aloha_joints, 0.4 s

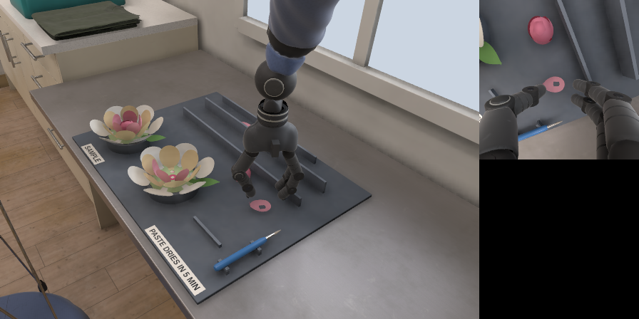R joints 74 80 -116 108 -50 -15 163, 473 -612 62, 1 0 -100, 64 -77 1, 47, tips 0 -36 177, 15 34 178, -15 34 178. Torso joints 920. Base. Camera -132 -900 634, 69 41 -60, 53 -85 3
[1.292, 1.402, -2.025, 1.881, -0.872, -0.261, 2.843, 0.31, 0.000, -0.036, 0.177, 0.015, 0.034, 0.178, -0.015, 0.034, 0.178, 0.920, 0.000, 0.000, 0.000]

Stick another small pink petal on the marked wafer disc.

[1.296, 1.384, -2.078, 1.864, -0.822, -0.262, 2.792, 0.31, 0.000, -0.036, 0.177, 0.015, 0.034, 0.178, -0.015, 0.034, 0.178, 0.921, 0.000, 0.000, 0.000]
